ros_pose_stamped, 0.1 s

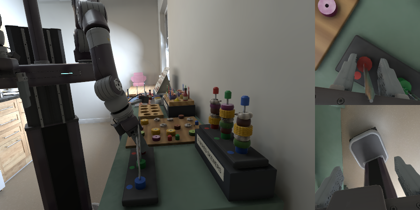R 310 -115 230, 0 0 -100, -26 -97 0, 94. L 441 229 53, 5 40 -92, 99 -17 -1, 39. Base. Camera 921 -23 317, -81 55 -23, 57 82 -4
right_pose: {position: {x: 0.3104, y: -0.1149, z: 0.2302}, orientation: {x: -0.992, y: 0.130, z: 0.000, w: 0.000}}
right_gripper: {position: 0.0940}
left_pose: {position: {x: 0.4407, y: 0.2287, z: 0.0532}, orientation: {x: -0.749, y: -0.630, z: -0.152, w: 0.137}}
left_gripper: {position: 0.0392}
base: {forward: 0.0000, left: 0.0000, turn_left: 0.000}

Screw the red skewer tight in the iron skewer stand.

right_pose: {position: {x: 0.3087, y: -0.1143, z: 0.2307}, orientation: {x: -0.992, y: 0.130, z: 0.000, w: 0.000}}
left_pose: {position: {x: 0.4391, y: 0.2290, z: 0.0436}, orientation: {x: -0.749, y: -0.631, z: -0.151, w: 0.136}}
left_gripper: {position: 0.0002}
base: {forward: -0.0001, left: 0.0000, turn_left: 0.000}
